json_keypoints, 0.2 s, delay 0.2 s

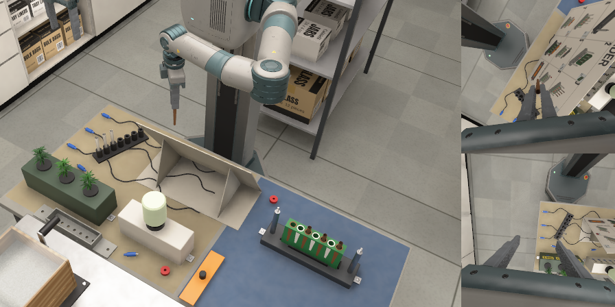R 495 -324 438, 0 0 -100, 0 100 0, 90. L 436 78 291, 0 -1 -100, 69 72 0, 12. Base. Camera 1415 825 1414, -59 -31 -74, -54 84 7
{"right": {"points": [495.1, -324.2, 558.4, 494.7, -379.1, 438.4, 494.7, -269.1, 438.5]}, "left": {"points": [435.7, 78.5, 410.8, 446.7, 89.3, 290.7, 424.7, 66.5, 290.8]}, "base": [0.0, 0.0, 0.000]}

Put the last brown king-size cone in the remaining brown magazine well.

{"right": {"points": [495.1, -324.0, 558.5, 494.6, -379.0, 438.5, 494.7, -269.0, 438.5]}, "left": {"points": [424.0, 200.4, 419.5, 435.0, 208.9, 299.4, 412.0, 190.7, 299.6]}, "base": [0.0, -0.1, 0.000]}
